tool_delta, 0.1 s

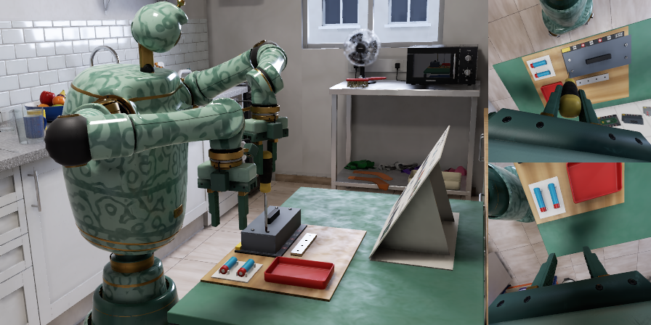R -43 391 1094, 0 100 1, 92 0 -38, 50. L 40 340 1326, -2 100 -2, 77 3 64, 29. Base. Camera 568, -1 24 97, 100 3 0

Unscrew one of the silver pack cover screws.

R500500500 L504507501500500500490 B500500500
